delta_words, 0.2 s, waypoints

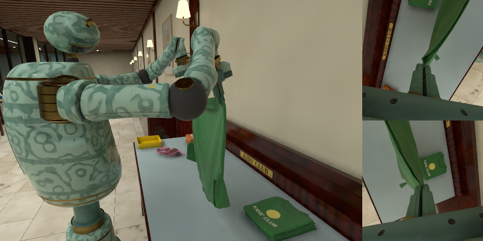R 137 105 753, 29 93 24, 91 -35 23, 3. L 52 86 1041, 32 95 3, -88 31 -37, 3. Base. Camera 659, -1 23 97, 100 3 0

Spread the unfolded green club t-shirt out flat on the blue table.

R left 1 up 14 near 1 tipnear 4 tipright 1 close 3 L left 1 down 2 away 3 tipaway 1 cw 3 tipright 1 open 3 B500500500
